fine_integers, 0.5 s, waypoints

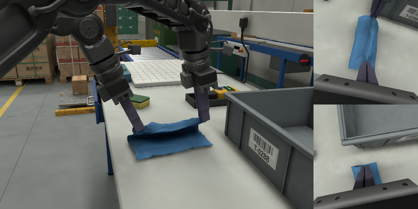R 655 -450 78, 18 -14 -97, -82 -57 -7, 2. L 543 -299 77, 23 -34 -91, -83 -56 0, 2. Camera -27 -534 359, 89 29 -35, 31 -95 0
65525,-44955,7816,27209,-14432,3468,205,54321,-29911,7716,25585,-13534,5414,225

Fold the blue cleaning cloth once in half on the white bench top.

64633,-45455,6500,27375,-13683,3090,0,53074,-30654,6580,25985,-12929,5457,0
